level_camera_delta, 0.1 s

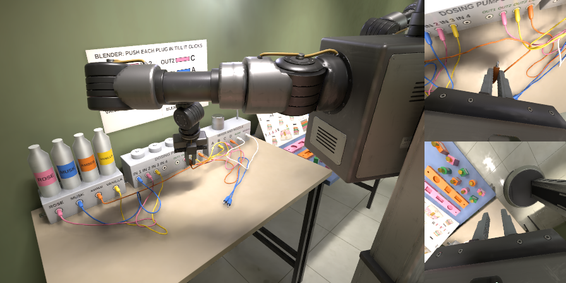R 528 341 885, 0 100 0, 22 0 -98, 26. L -88 468 771, -6 96 26, 98 0 22, 12. Camera 590, -1 45 89, 100 2 0

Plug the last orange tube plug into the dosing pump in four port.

R500500500 L464507513499457500488
